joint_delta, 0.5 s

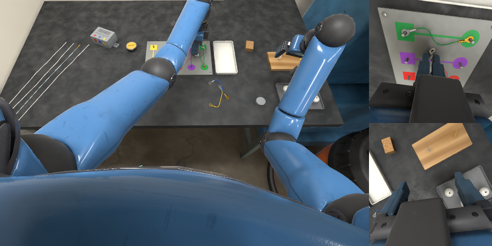R joints 8 30 112 0 -111 0, 629 -291 145, 51 -7 -86, -14 -99 0, 94. L joints -14 57 45 -2 -103 -71, 702 74 40, -1 4 -100, -99 -10 0, 9. Torso joints 520. Camera 89 10 642, 39 7 -92, 17 -98 0

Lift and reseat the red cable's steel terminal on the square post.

L500506509500484499521
